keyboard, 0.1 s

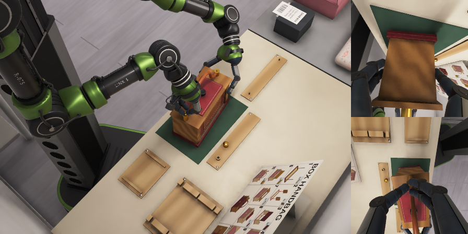R -10 1055 639, -2 100 0, -83 -2 56, 0, tips 0 -9 145, 12 7 145, -12 6 146. L 98 1167 816, -43 59 -68, 84 0 -54, 95, tips 0 56 145, 12 -55 147, -12 -55 147. Base. Camera 2039, -4 86 50, 100 4 0

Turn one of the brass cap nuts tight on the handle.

R> d1 w1 q10 L> x15 middle 0 -1 0
